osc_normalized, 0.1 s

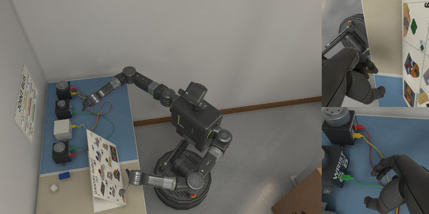R 408 -672 114, 51 -24 -83, -71 -66 -25, 45, tips 15 17 124, 24 77 125, 6 77 125, -10 40 66, -21 39 59. L 514 -60 146, -15 -85 -50, 24 -52 82, 18, tips 15 -24 125, 16 -70 126, 6 -44 74, -10 -40 66, -21 -39 60. Base. Camera 884 498 1652, -45 -41 -79, -70 71 3

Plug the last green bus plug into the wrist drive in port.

[0.008, 0.107, 0.047, 0.045, -0.007, 0.081, 0.05, 0.000, 0.000, 0.000, 0.000, 0.000, 0.000, 0.000, 0.000, 0.000, 0.000, 0.000, 0.000, 0.000, 0.000, 0.000, 0.000, 0.000, 0.000, 0.000, 0.000, 0.000, 0.62, 0.000, 0.000, 0.000, 0.000, 0.000, 0.000, 0.000, 0.000, 0.000, 0.000, 0.000, 0.000, 0.000, 0.000, 0.000, 0.000, 0.000, 0.000]
